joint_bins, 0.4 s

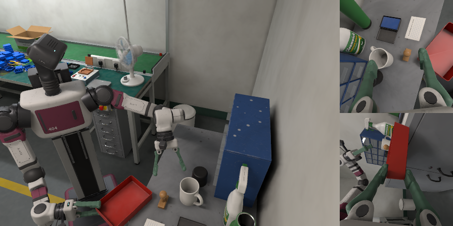R joints 17 -4 72 -99 66 1, 477 43 881, 30 95 -10, -3 -9 -100, 36. L joints 38 61 89 -115 89 -3, 541 340 1031, 59 -15 -80, -26 -97 -2, 100. Torso joints 709. Camera 1044 89 1743, -71 35 -61, 44 90 0

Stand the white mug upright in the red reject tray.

128 128 128 128 128 128 1 121 125 93 108 102 134 255 128
